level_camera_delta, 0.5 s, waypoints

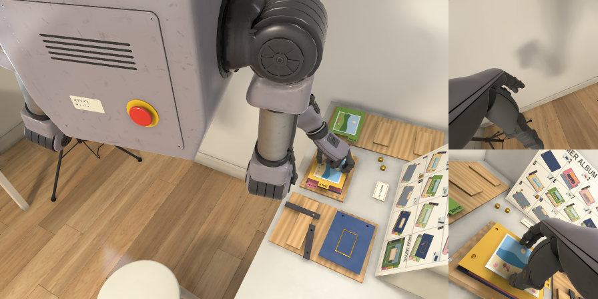R 302 830 704, 2 100 1, 88 -2 -47, 61, tips 14 9 124, 24 84 125, 5 87 125, -12 42 56, -28 39 51. L -383 726 1026, 0 100 0, -28 0 -96, 96, tips 15 12 123, 26 -105 124, 5 -106 125, -16 -106 122, -40 -102 103. Base. Camera 1619, -4 73 69, 100 5 0

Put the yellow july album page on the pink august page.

R500502501500500500485t501512499i500496500m500494499r500500501l500500501 L500500500 B500500500
